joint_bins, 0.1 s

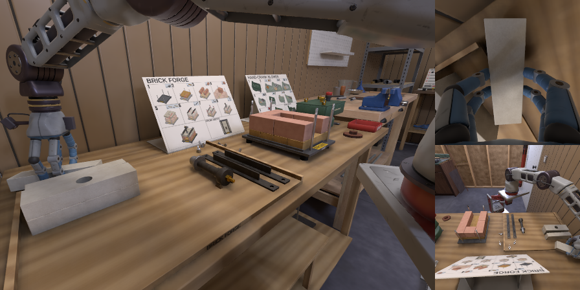R joints 3 73 39 4 68 51, 1040 -28 867, 0 7 -100, 56 -83 -5, 50, tips 18 -34 146, 18 33 146, -18 32 146, -18 -34 146. Torso joints 457. Base. Camera 501 288 1096, 30 -89 -34, -95 -32 -1

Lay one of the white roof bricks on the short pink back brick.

130 117 142 129 124 123 72 128 128 128 128 128 128 128 128 128 128 128 128 128 128 128 128
